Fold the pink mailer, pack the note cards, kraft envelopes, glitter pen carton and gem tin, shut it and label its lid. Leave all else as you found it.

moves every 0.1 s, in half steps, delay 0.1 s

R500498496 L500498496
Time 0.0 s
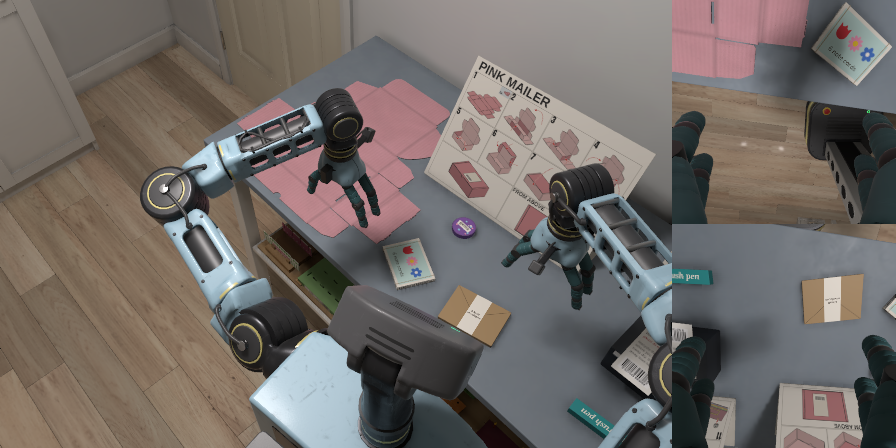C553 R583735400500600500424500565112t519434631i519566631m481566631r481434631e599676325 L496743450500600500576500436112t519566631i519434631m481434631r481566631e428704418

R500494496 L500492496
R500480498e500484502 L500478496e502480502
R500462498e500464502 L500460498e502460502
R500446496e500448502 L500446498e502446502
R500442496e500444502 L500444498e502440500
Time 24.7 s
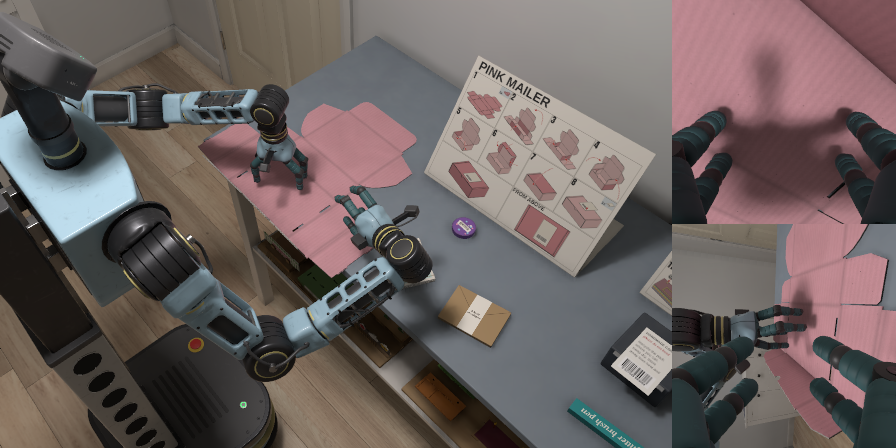C553 R502762460454533582526594477044t519469631i519530631m481530631r481470631e460766383 L458786504500600500402500519092t519556632i519447632m481447632r481553632e385747521

R582534595480526504500 L492504490500422500500e498498504
R570538613480526502500 L492508490498422500500e498502500
R564540621480526502500 L494510492500422498500
R552550611484522502500 L496512494500422498500
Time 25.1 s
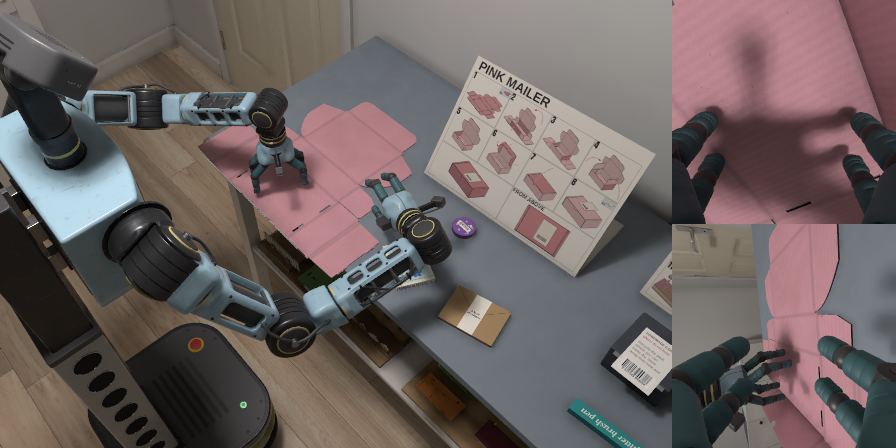C553 R517767474464540584519592465049t519467631i519533631m481533631r481467631e469760392 L457787502500600500403500475097t519557631i519443631m481444631r481556631e385747522

R539564591488516500500 L496512496500422500500
R521570566492510498500 L496514498500434500500
R507566544 L496514500500458500500
R500550526 L498514500
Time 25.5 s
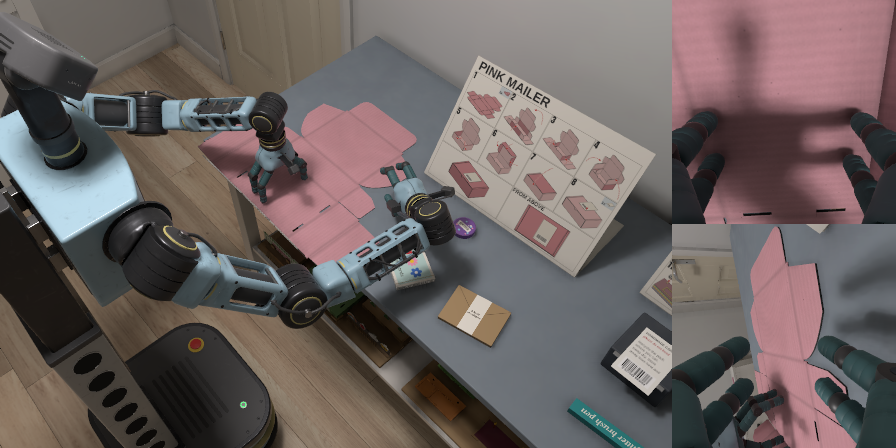C553 R524777488470544584515590458049t519467631i519533631m481533631r481467631e474755403 L457789501500600500421500439097t519557631i519443631m481443631r481556631e385750519

L498514500
R496512506 L498512498502498496500
L496504498508500490500
L494500498512500486500
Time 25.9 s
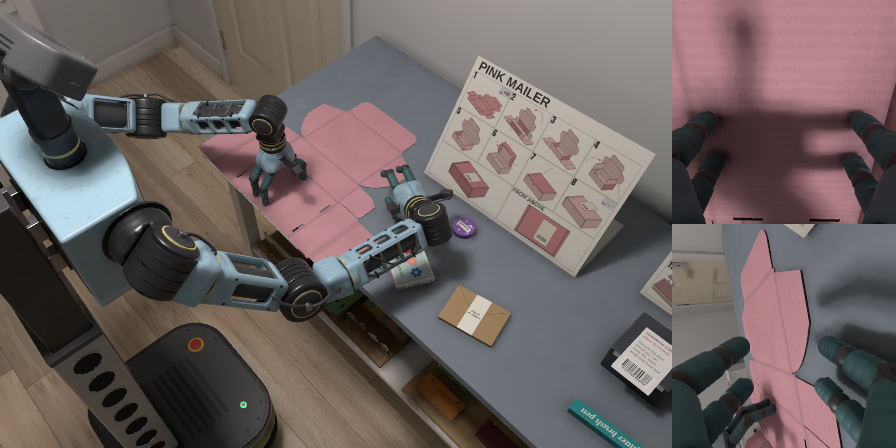C553 R524782491471545584515589457049t519467631i519533631m481533631r481467631e474754406 L457790501501600501424502434098t519557631i519443631m481443631r481557631e384751518

L494498496514500482500m500499500
R498500500 L494498496516500480500
L494498496518500480500
L494500496514500482500
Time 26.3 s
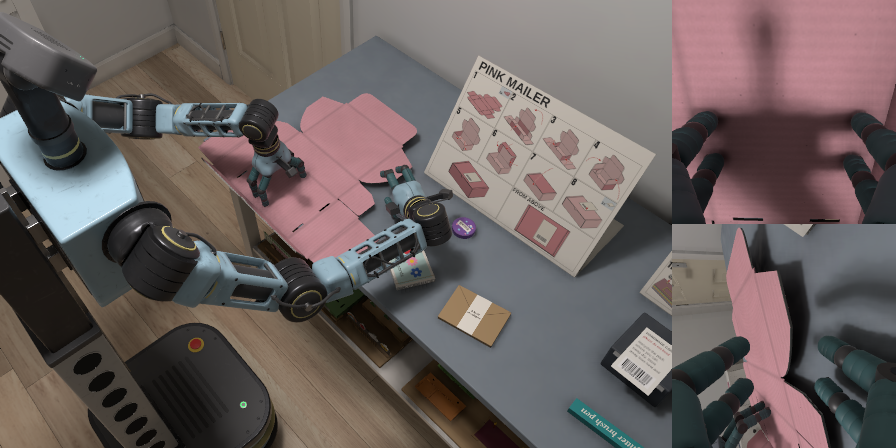C553 R524782491471545584515589457049t519467631i519533631m481533631r481467631e474754406 L457789501511599509425514435098t519557631i519443631m481443631r481557631e380753520

L496502498510500488500r500500501
hold
L498506500t500500501
hold
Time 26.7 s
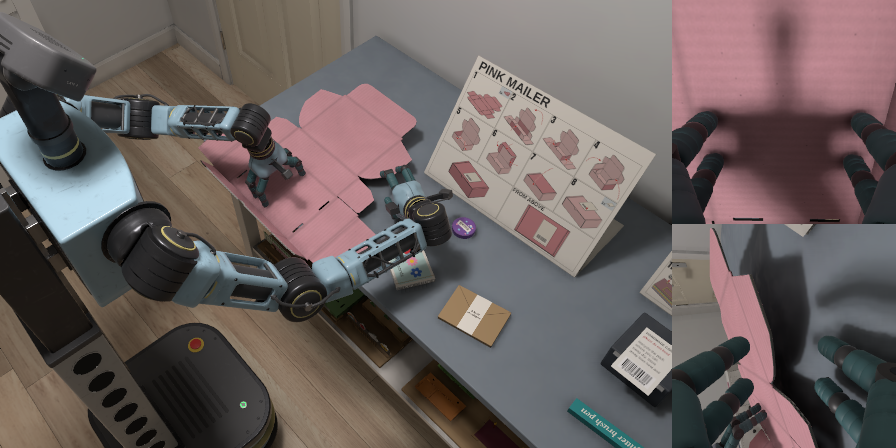C553 R524782491471545584515589457049t519467631i519533631m481533631r481467631e474754406 L457789501515598513426519436098t519557631i519443631m481443631r481557631e379753520

Lm500500499
R496498504
R490498520
R481498538
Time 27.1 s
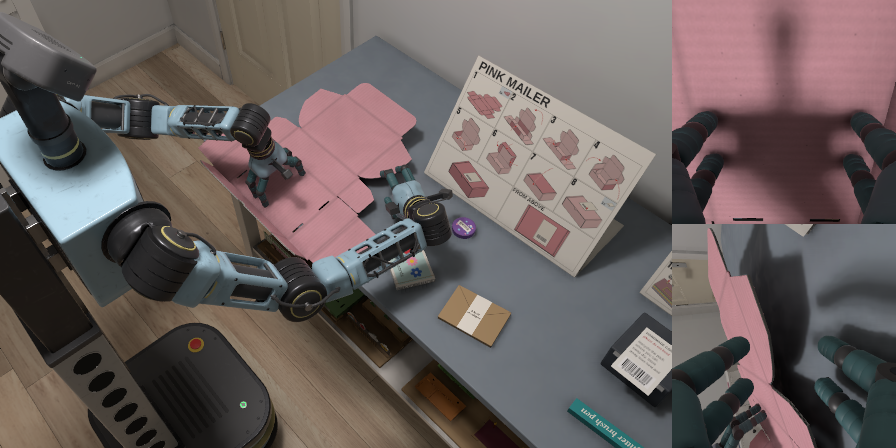C553 R523782492471545584515589457049t519467631i519533631m481533631r481467631e473754406 L457788501515598513426519436098t519557632i519443631m481443630r481557631e379753520

R475500554 Lm500500501
R473498560 Lr500501500
R473498562
R473498562 Lt500499499
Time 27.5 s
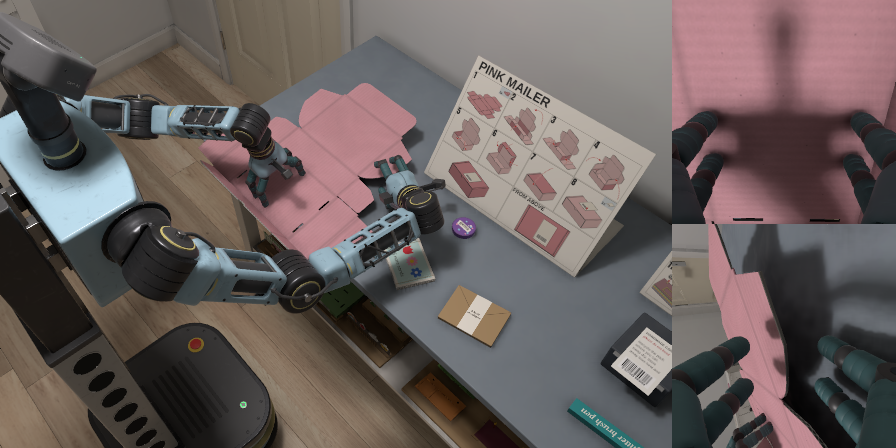C553 R520782500471545584515589457049t519467631i519533631m481533631r481467631e473753410 L457788501515598513426519436098t519557632i519443631m481443631r481557631e379753520

R473500558
R475498550506500498500
R476494526532498485500 L500510502496500504500
R480486500560494471500 L502514502490500512500
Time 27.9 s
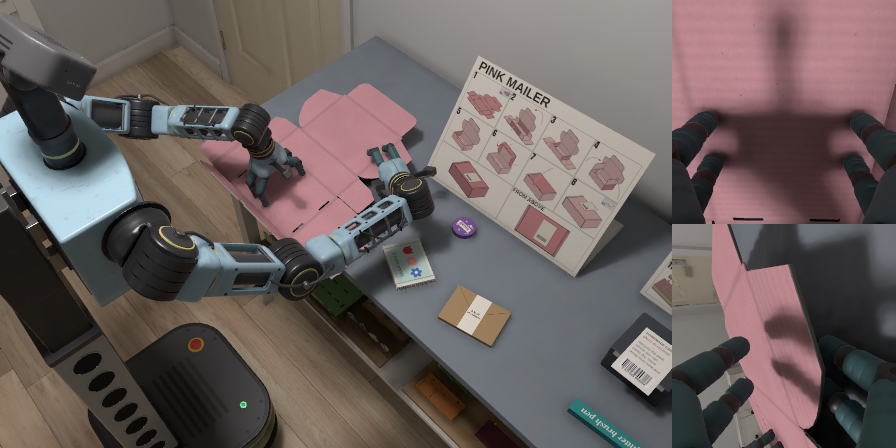C553 R516782509471542586517591462049t519467631i519533631m481533631r481467631e470752416 L457789501514598512426518436097t519557631i519443631m481443631r481557631e380753520

R482480482563490467500 L502516504484500516500
R484476478551488469500 L502516502484502518500t499500500m500501499
R480472480538486471500i500499500 L500514502486502516500
R476468480533482469500i500499500m500499500 L500514502488500512500r500501499
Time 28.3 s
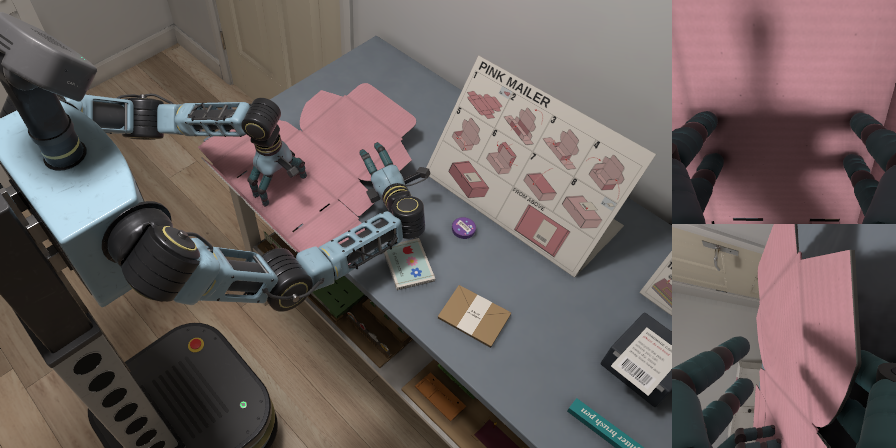C553 R513779507471521593533594489051t519467631i519534631m481534631r481467631e466757413 L457790501505600504424506435098t518556631i519443631m481443631r481557631e382752519

R472468480533480467500t500507499i500488498m500487498r500512498 L498510502492500508500t500501501
R472472478531478466500t500516497i500475494m500474494r500524494 L498508500
R472476478529478466500t500523493i500464487m500462486r500535487 Lm500500501
R472480478529478464500t500519493i500469487m500466486r500529487 Lt501500500m500500501
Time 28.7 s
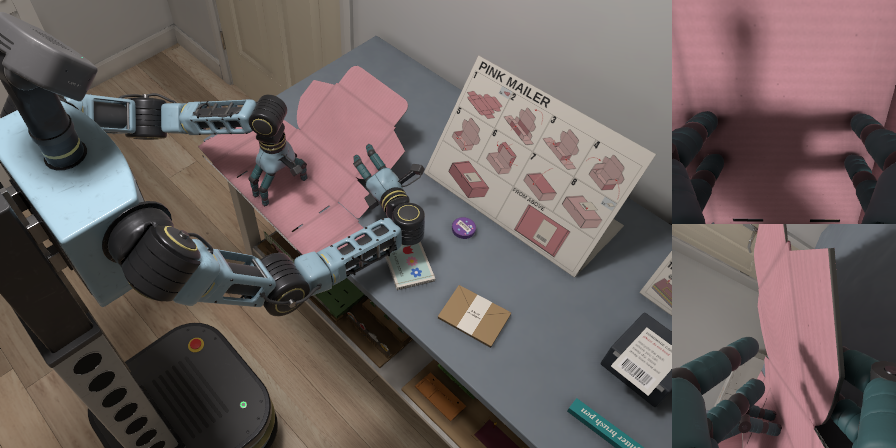C553 R510774504464511593550586509026t519478629i519521629m481523630r481482628e465759412 L457791501500600500424500435098t518557631i519443631m481443630r481558630e384752518

R472482480529478464500t500510497i500484494m500479491r500514494 Lr500499501
R472484478529478464500t500490506i500515509m500510506r500486509
R472486480527478466500t500494505i500510507m500504504r500492506
R472488480527476466500t500500501i500499502m500496500r500501502
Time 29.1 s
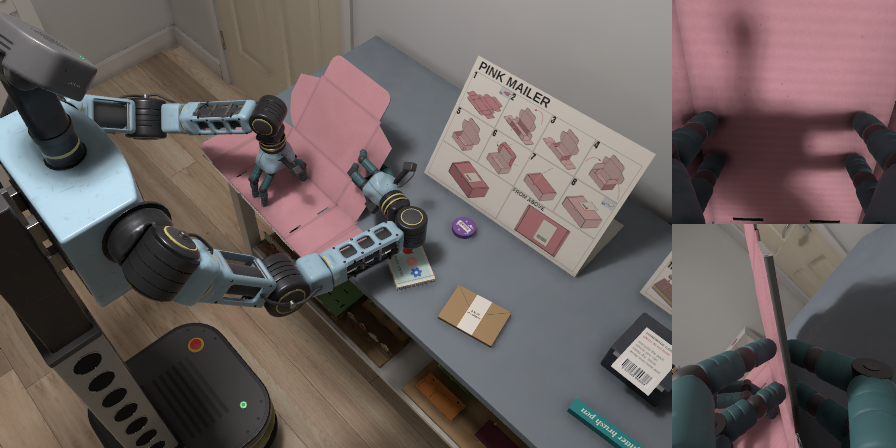C553 R505771500455504589564571529009t519484629i519510627m481513628r481491627e465759411 L457791501500600500424500435099t518559631i519443631m481443631r481558631e384752518

R474488480527476464500t500513495i500481491m500479490r500518491 Lt501498500
R474490480525476464500t500514494i500477488m500476488r500521489 Lr500498500
R476488480525478462500t500515493i500476485m500474484r500521486 Lt500497501r500497501
R478488480523478462500t500513493i500476484m500473482r500524483
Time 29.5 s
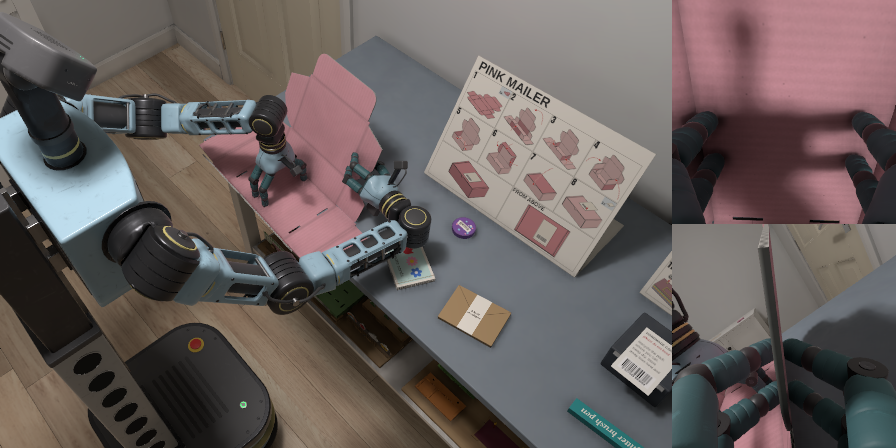C553 R501769497444502583571552547000t519491626i519505626m481508627r481495626e467757412 L457791501500600500424500435098t519558631i519443631m481443631r481558631e384752518

R478490480523484462500 Li500499500
R476492478525492464500i500477484r500525482 Lr500497501
R476494476527496466500
R474496476527498466500
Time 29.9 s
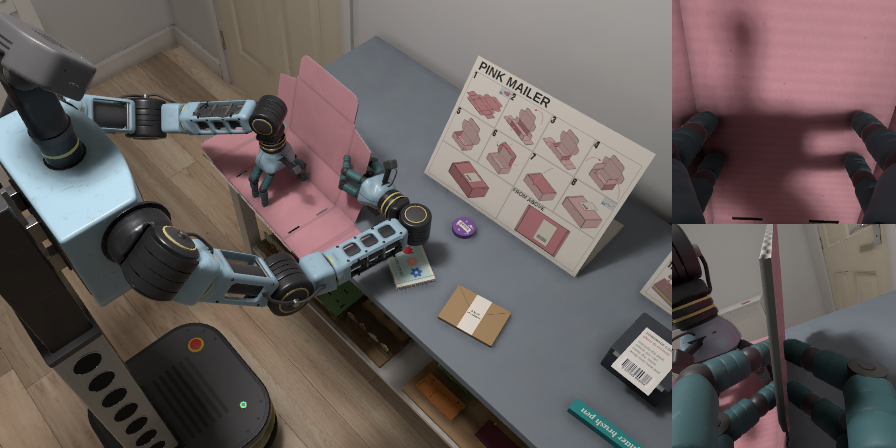C553 R498767494439502579576529558000t519492626i519505626m481507627r481494626e467757411 L457791501500600500424500435099t519558631i519443631m481443631r481558631e384752518

R472498474527500466500
R472500474525500466500 Lr500497500
R480504478518500476500 Lt500497500
Lr500496500
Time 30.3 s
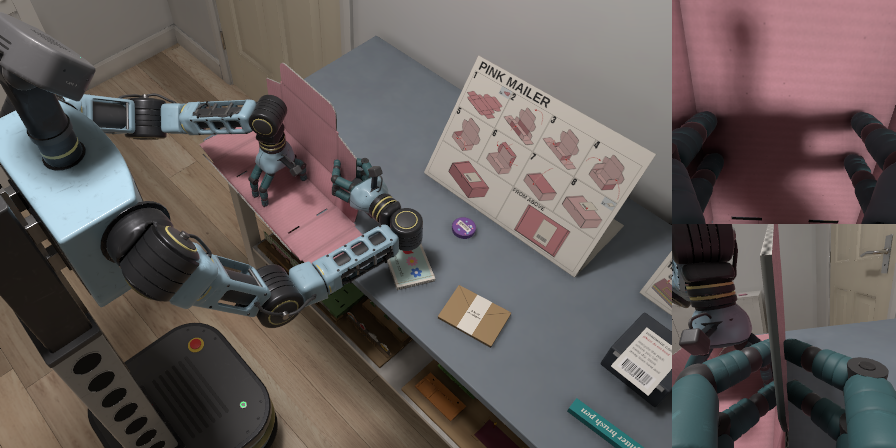C553 R493766490439501579579504561000t519492626i519505626m481507627r481494626e461763407 L457791501500600500424500435099t519557631i519442631m481443631r481557631e384751518

hold
Lr500497501
hold
Li500501501r500498501
Rt500511494r500526480
Lt499499501
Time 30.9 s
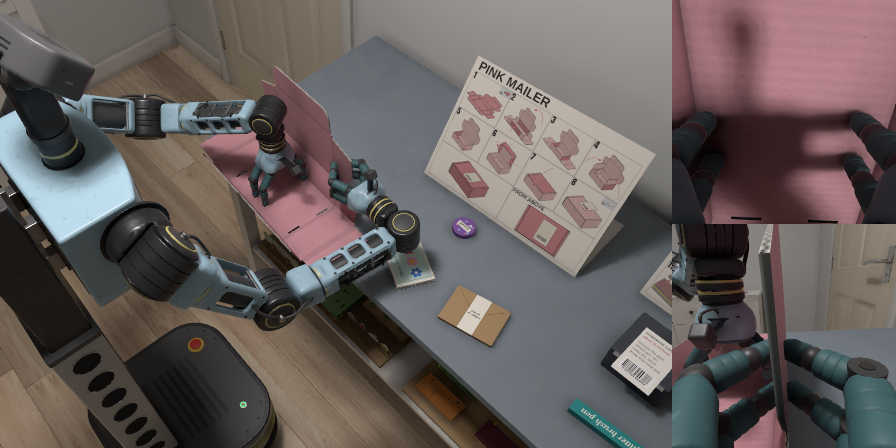C553 R492766490439501579579501561000t519492626i519505626m481507627r481495626e461763406 L457791501500600500424500435097t519556631i519442632m481443631r481557631e384751518

L500500502i500501500
L498490502r500498501
L498482500t500501501i500499500m500499500r500499501
L500478500502504500500t500502500i500499500r500501501
L500478496504520500500r500502500
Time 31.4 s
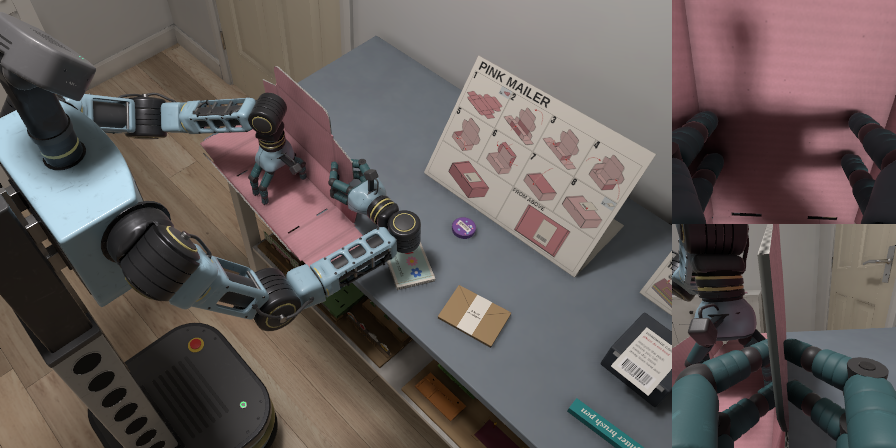C553 R493766490439501579579501561000t519492626i519505626m481507627r481494626e461763406 L457789501500600500424500435098t518556632i519443631m481442631r481555632e384751518

L500482494508542498500r500502499
L500484490512562498500
L502488486514572498500
L502492484516576500500
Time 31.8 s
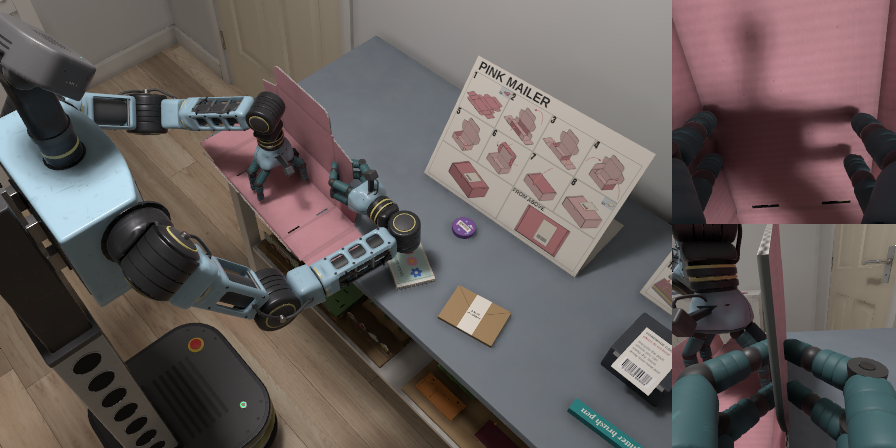C553 R493766489439500579579501561000t519492626i519505626m481507627r481495626e461763406 L457786500502600505409504459100t518558632i519442631m481442631r481557631e385749520

L502492484516578498500
L502494484514578498500e504476518
L502494482514578498500
L500496482514578500500
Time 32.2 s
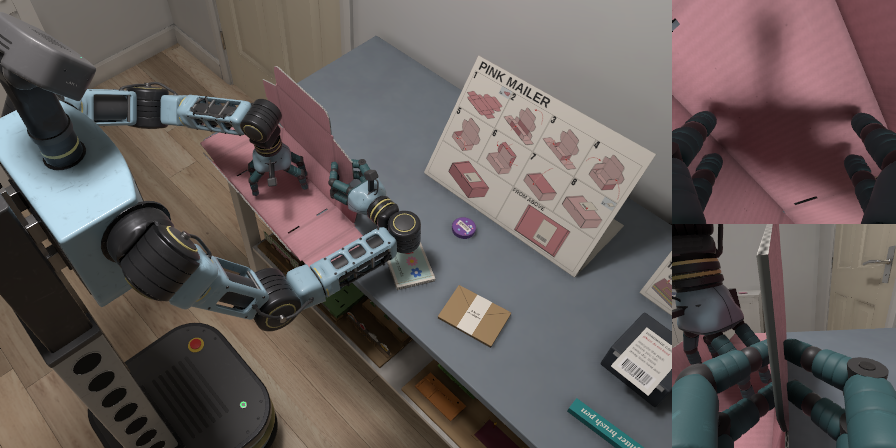C553 R493766489439500579579501561000t519492626i519505626m481507627r481495626e461763406 L458785498507599512400506503100t518558632i519442631m481442631r481558631e386745523

L500496482514578500500
Rt500510495i500477485r500527479 L500496482516578498500
L500496482516578498500
L498500484516576498500
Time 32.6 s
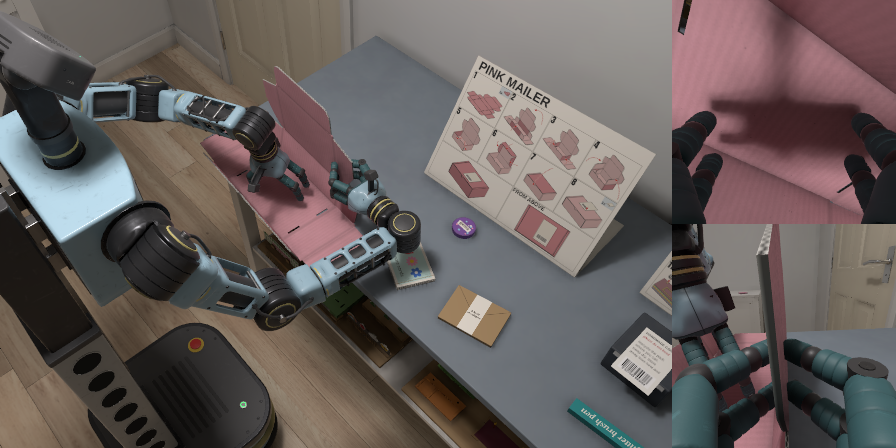C553 R493766489439500579579501561000t519492626i519505626m481507627r481495626e461763406 L458784496513598516409505541100t518558632i519442631m481442631r481558631e386743525

L496506488514576498500
L494510492520566492500
L494514494530548478500
L494516494539528463500
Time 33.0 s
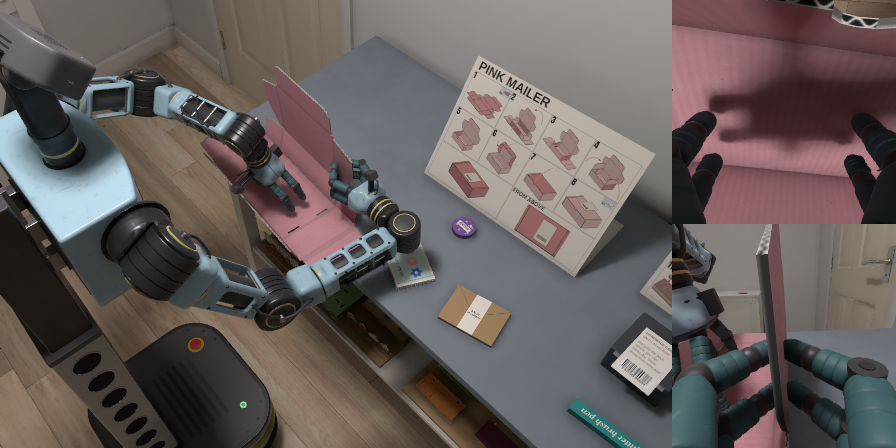C553 R493766489439500579579501561000t519492626i519505626m481507627r481495626e461763406 L458785494523596519433501574100t518558632i519442631m481442631r481558631e384741528

L492518494541514453500
L494518492535506457500
L496516494520502470500
R490506490502500492500 L498514494
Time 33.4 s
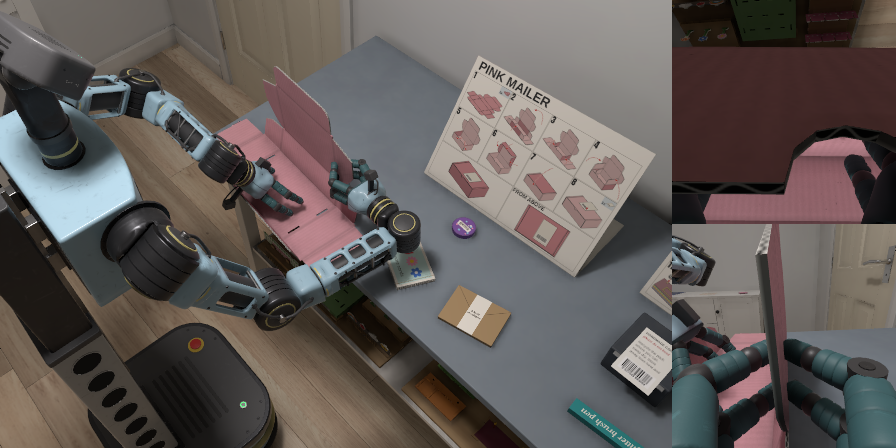C553 R493766489439500579579501561000t519492626i519505626m481507627r481495626e461763406 L457788494546582535440500580100t518558632i519442631m481442631r481558631e380742529

R474506478512500478500
R462506469521500468500 Lt501499500
R459510465525500464500 Li500499499
R459514465525500464500i500478486 Lt502499500i500498499
